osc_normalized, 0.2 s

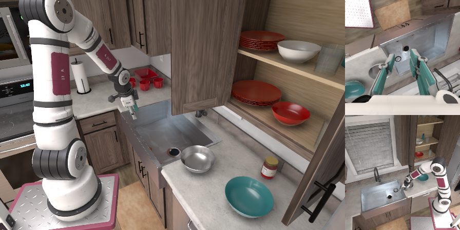R 520 -193 349, 32 -14 -94, 95 7 31, 38. Camera -382 -264 912, 83 -11 -55, -14 -99 -1

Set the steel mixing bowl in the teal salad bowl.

[-0.080, -0.081, -0.097, 0.035, -0.077, -0.209, 0.37]
